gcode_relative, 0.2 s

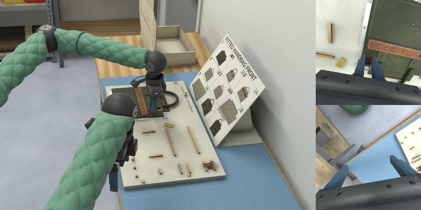R 637 74 248, 0 0 -100, 0 100 0, 110. L 623 654 55, -1 0 -100, -37 93 0, 17. Base. Camera 865 -775 1101, -13 80 -58, 98 18 4

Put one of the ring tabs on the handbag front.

T2 G91 G1 X0.7 Y0.0 Z-6.8 A0.0 B0.0 C0.0 S0.2
